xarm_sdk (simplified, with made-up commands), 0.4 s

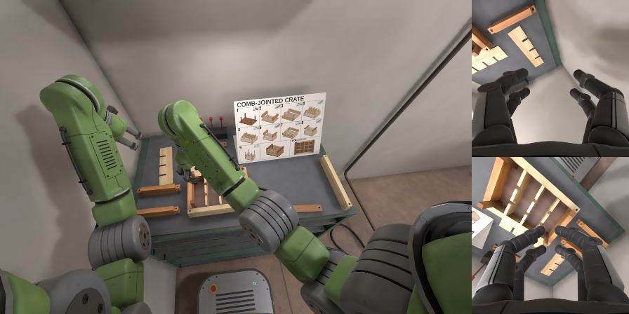R 458 94 228, 0 0 -100, -64 77 0, 15, tips 19 -15 147, 18 15 147, -18 15 146, -18 -15 146. L 552 319 337, 44 18 -88, 30 90 33, 72, tips 18 44 146, 18 -44 146, -18 -44 147, -18 44 147. Base. Head -6 54. Camera 106 -6 794, 58 -6 -81, -11 -99 0
right.set_servo_cartesian([457.6, 94.4, 227.7, -180.0, 0.3, -139.9])
right.set_gripper_position(98)
right.move_thumb(18.7, -15.4, 146.9)
right.move_index(18.4, 15.1, 146.8)
right.move_middle(-18.4, 15.2, 146.4)
right.move_ring(-18.4, -15.3, 146.4)
left.set_servo_cartesian([552.1, 318.8, 337.5, 159.7, 19.7, 154.2])
left.set_gripper_position(483)
left.move_thumb(18.4, 44.2, 146.3)
left.move_index(18.4, -43.5, 146.5)
left.move_middle(-18.4, -44.0, 146.6)
left.move_ring(-18.4, 43.6, 146.9)
base.move(0.0, 0.0, 0.0)
head.move(-6.1, 54.0)

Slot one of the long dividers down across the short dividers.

right.set_servo_cartesian([493.4, 46.9, 227.1, -180.2, 0.2, -143.5])
right.set_gripper_position(97)
right.move_index(18.4, 15.7, 146.3)
right.move_middle(-18.4, 14.8, 146.5)
right.move_ring(-18.4, -15.4, 146.4)
left.set_servo_cartesian([564.7, 302.8, 243.4, 166.9, 13.3, 165.9])
left.set_gripper_position(487)
left.move_thumb(18.4, 44.3, 146.3)
left.move_index(18.4, -43.6, 146.5)
left.move_middle(-18.4, -44.3, 146.7)
left.move_ring(-18.4, 43.9, 146.9)
base.move(0.0, -0.1, 0.0)
head.move(-6.0, 54.0)
